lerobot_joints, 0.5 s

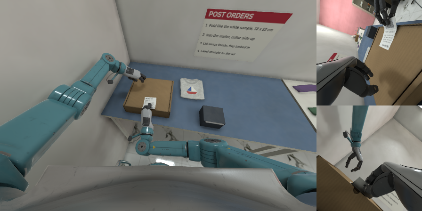R joints 33 -3 -93 72 -66 -91 105, 445 63 104, 85 -6 -52, 51 -4 86, 0, tips 15 41 124, 22 52 125, 4 52 125. L joints 63 12 -34 35 81 -67 -110, 646 135 130, 44 -15 -88, 16 98 -9, 27, tips 16 -26 125, 21 -67 125, 4 -67 125. Torso joints 377. Base. Camera 117 1 621, 56 1 -83, 1 -100 0
{"right_j1.pos": 32.8, "right_j2.pos": -2.9, "right_j3.pos": -93.3, "right_j4.pos": 71.6, "right_j5.pos": -66.3, "right_j6.pos": -90.9, "right_j7.pos": 105.4, "right_grip.pos": 0, "right_thumb_x.pos": 15.1, "right_thumb_y.pos": 40.7, "right_thumb_z.pos": 124.0, "right_index_x.pos": 21.7, "right_index_y.pos": 51.5, "right_index_z.pos": 125.2, "right_middle_x.pos": 3.8, "right_middle_y.pos": 52.2, "right_middle_z.pos": 124.8, "left_j1.pos": 62.7, "left_j2.pos": 12.2, "left_j3.pos": -34.3, "left_j4.pos": 34.9, "left_j5.pos": 81.5, "left_j6.pos": -66.8, "left_j7.pos": -110.4, "left_grip.pos": 28, "left_thumb_x.pos": 15.7, "left_thumb_y.pos": -25.6, "left_thumb_z.pos": 124.8, "left_index_x.pos": 21.2, "left_index_y.pos": -67.3, "left_index_z.pos": 125.5, "left_middle_x.pos": 3.9, "left_middle_y.pos": -67.1, "left_middle_z.pos": 125.1, "t1.pos": 376.6, "forward.pos": 0.0, "left.pos": 0.0, "turn_left.pos": 0.0}

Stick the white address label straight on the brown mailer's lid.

{"right_j1.pos": 33.6, "right_j2.pos": -2.2, "right_j3.pos": -92.6, "right_j4.pos": 74.5, "right_j5.pos": -65.9, "right_j6.pos": -91.0, "right_j7.pos": 103.0, "right_grip.pos": 0, "right_thumb_x.pos": 15.9, "right_thumb_y.pos": 50.0, "right_thumb_z.pos": 120.4, "right_index_x.pos": 20.8, "right_index_y.pos": 44.6, "right_index_z.pos": 122.5, "right_middle_x.pos": 4.1, "right_middle_y.pos": 49.7, "right_middle_z.pos": 123.3, "left_j1.pos": 62.7, "left_j2.pos": 12.2, "left_j3.pos": -34.3, "left_j4.pos": 34.9, "left_j5.pos": 81.5, "left_j6.pos": -66.8, "left_j7.pos": -110.4, "left_grip.pos": 28, "left_thumb_x.pos": 15.3, "left_thumb_y.pos": -25.5, "left_thumb_z.pos": 124.9, "left_index_x.pos": 21.2, "left_index_y.pos": -67.7, "left_index_z.pos": 125.3, "left_middle_x.pos": 3.9, "left_middle_y.pos": -67.5, "left_middle_z.pos": 125.3, "t1.pos": 376.6, "forward.pos": 0.0, "left.pos": -0.1, "turn_left.pos": 0.0}
